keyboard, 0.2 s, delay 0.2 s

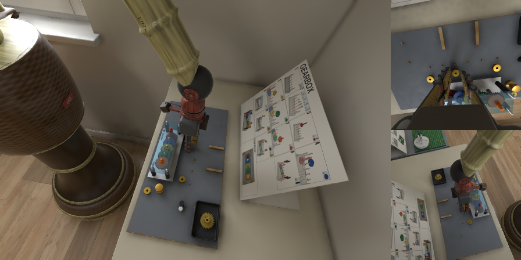R 16 558 327, -1 100 0, -26 0 -97, 28. Base. Camera 606, 5 82 57, 100 -6 0

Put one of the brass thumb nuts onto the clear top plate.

> f4 x14
